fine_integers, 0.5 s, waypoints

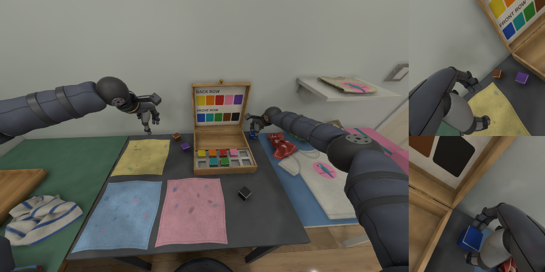R 773 -230 840, 0 0 -100, 100 2 0, 47, tips 15 16 124, 24 78 125, 6 78 126, -10 40 66, -21 39 59. L 559 259 1022, 0 0 -100, -100 0 0, 51, tips 15 -14 124, 24 -80 126, 7 -81 125, -10 -40 65, -21 -39 59. Base. Head 5 42. Camera 134 7 1370, 74 7 -67, 9 -100 0
77313,-22994,84016,-21946,-22441,53,4677,1450,1619,12428,2378,7792,12535,635,7799,12551,-954,4016,6579,-2140,3880,5946,55909,25896,102219,-22162,22230,47,5135,1451,-1400,12446,2388,-7993,12563,665,-8076,12496,-959,-4013,6547,-2136,-3851,5906,0,0,0,879,7314

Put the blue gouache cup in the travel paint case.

77335,-22992,84070,-21949,-22438,49,1811,1592,3113,12234,2310,6906,12486,646,6851,12423,-954,4016,6379,-2090,3880,5745,55905,25893,102223,-22163,22230,46,5168,1460,-1376,12446,2385,-7974,12564,663,-8082,12492,-961,-4017,6533,-2117,-3851,5908,0,0,0,895,7318
